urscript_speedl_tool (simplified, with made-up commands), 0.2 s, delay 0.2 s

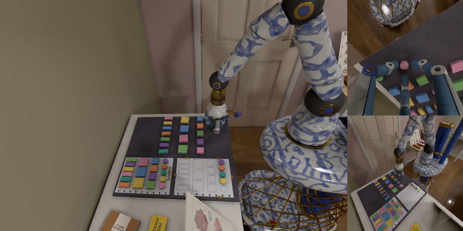R 126 674 634, 0 100 0, -90 0 -43, 34, tips 0 -25 146, 22 12 147, -21 13 147. Base. Camera 715, -7 68 73, 99 11 0

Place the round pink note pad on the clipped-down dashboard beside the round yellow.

speedl(in_tool([0.000, 0.000, 0.000, 0.00, 0.00, 0.00]), a=5)
rq_move(195)
set_thumb([0.000, 0.000, 0.000])
set_index([0.000, 0.000, 0.000])
set_middle([0.000, 0.000, 0.000])
set_base([0.000, 0.000, 0.00])
